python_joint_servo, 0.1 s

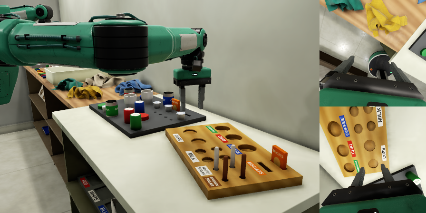R joints 82 87 -83 100 -91 89 -37, 480 -583 123, 0 0 -100, -77 64 0, 49. L joints 105 58 -92 113 102 -97 56, 517 287 241, 0 0 -100, 0 -100 0, 110. Torso joints 585. Base. Camera -272 -1045 378, 75 60 -28, 62 -79 -2
right.servo_j([1.430, 1.516, -1.452, 1.752, -1.587, 1.545, -0.646])
right.gripper.move(0.049)
left.servo_j([1.831, 1.015, -1.602, 1.976, 1.772, -1.690, 0.971])
left.gripper.move(0.110)
torso.move(0.585)
base.move(0.000, 0.000, 0.000)

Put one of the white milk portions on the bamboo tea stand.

right.servo_j([1.461, 1.404, -1.481, 1.728, -1.597, 1.546, -0.560])
left.servo_j([1.827, 1.017, -1.605, 1.979, 1.768, -1.685, 0.971])
torso.move(0.587)
